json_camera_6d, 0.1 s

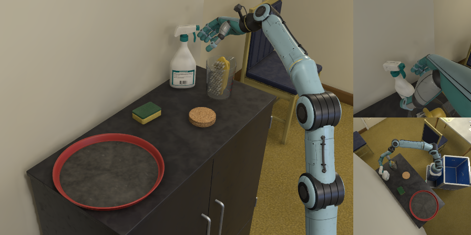R 113 -297 1736, -74 62 26, -22 -59 77, 88, tips 18 3 148, 25 108 149, 5 109 149, -15 110 145, -33 111 128. Camera 986, 2 -81 -59
{"arm": {"position": [0.113, -0.297, 1.736], "rotation": [-0.637, -0.513, -0.576, -0.225, -0.591, 0.775], "gripper": 0.088, "thumb": [0.018, 0.003, 0.148], "index": [0.025, 0.108, 0.149], "middle": [0.005, 0.109, 0.149], "ring": [-0.015, 0.110, 0.145], "little": [-0.033, 0.111, 0.128]}}

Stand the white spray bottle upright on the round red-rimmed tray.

{"arm": {"position": [0.097, -0.311, 1.764], "rotation": [-0.660, -0.469, -0.587, -0.284, -0.568, 0.773], "gripper": 0.088, "thumb": [0.018, 0.003, 0.148], "index": [0.025, 0.108, 0.149], "middle": [0.005, 0.109, 0.149], "ring": [-0.015, 0.109, 0.145], "little": [-0.033, 0.111, 0.128]}}
